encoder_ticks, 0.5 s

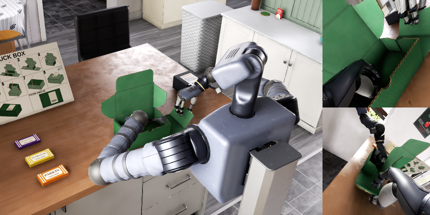R joints 63 45 -72 71 123 -63 -77, 575 -189 1005, 2 25 -97, 9 96 25, 22, tips 15 20 124, 24 56 126, 6 58 125, -10 40 66, -21 39 60. L joints 46 28 -63 96 25 -59 41, 587 45 960, 13 -6 -99, -91 39 -14, 16, tips 15 -31 124, 24 -62 125, 6 -62 125, -10 -40 66, -21 -39 59. Torso joints 820. Base. Camera -671 803 2129, 67 -47 -57, -54 -84 6
2762,2563,1234,2855,3448,1331,1172,22,15,20,124,24,56,126,6,58,125,-10,40,66,-21,39,60,2574,2362,1326,3140,2332,1374,2511,16,15,-31,124,24,-62,125,6,-62,125,-10,-40,66,-21,-39,59,820,0,0,2048

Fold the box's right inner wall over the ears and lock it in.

2768,2554,1231,2845,3443,1325,1174,8,15,29,123,23,47,125,7,53,125,-10,40,65,-21,39,59,2564,2358,1321,3125,2322,1389,2512,23,17,-25,126,24,-62,125,6,-62,126,-10,-41,65,-21,-39,59,819,0,0,2048
